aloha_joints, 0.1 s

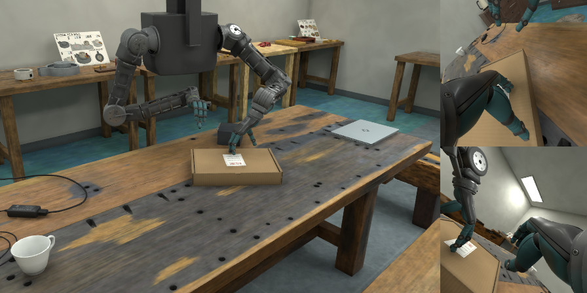R joints -6 24 -69 130 -82 -94 69, 337 -93 172, 66 -33 -67, 66 -17 73, 40, tips 14 19 124, 21 74 125, 3 75 125, -13 75 122. L joints 45 30 -62 96 73 -74 -44, 454 42 77, 0 14 -99, 12 98 14, 96, tips 15 10 124, 22 -105 125, 8 -98 126, -13 -105 121. Torso joints 338. Base. Camera 1699 -916 711, -77 52 -38, 55 83 3
[0.787, 0.525, -1.084, 1.674, 1.280, -1.288, -0.769, 1.00, 0.015, 0.010, 0.124, 0.022, -0.105, 0.125, 0.008, -0.098, 0.126, -0.013, -0.105, 0.121, -0.098, 0.419, -1.196, 2.269, -1.435, -1.645, 1.196, 0.42, 0.014, 0.019, 0.124, 0.021, 0.074, 0.125, 0.003, 0.075, 0.125, -0.013, 0.075, 0.122, 0.338, 0.000, 0.000, 0.000]

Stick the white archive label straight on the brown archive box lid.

[0.789, 0.518, -1.093, 1.666, 1.265, -1.288, -0.759, 1.00, 0.016, 0.010, 0.124, 0.021, -0.104, 0.125, 0.003, -0.114, 0.124, -0.012, -0.105, 0.121, -0.099, 0.421, -1.195, 2.272, -1.434, -1.645, 1.195, 0.42, 0.015, 0.019, 0.124, 0.021, 0.075, 0.125, 0.004, 0.075, 0.125, -0.013, 0.074, 0.122, 0.338, 0.000, 0.000, 0.000]
